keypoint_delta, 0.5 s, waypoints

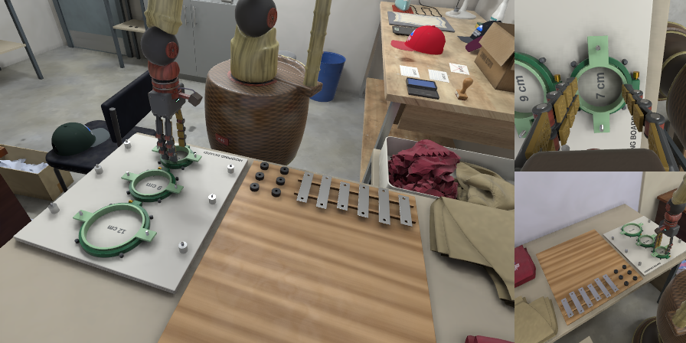R -211 500 697, 0 100 0, 29 1 96, 62. Base. Camera 559, 3 64 77, 100 -4 0

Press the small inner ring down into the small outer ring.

R501521502502500504499499495 B500500500
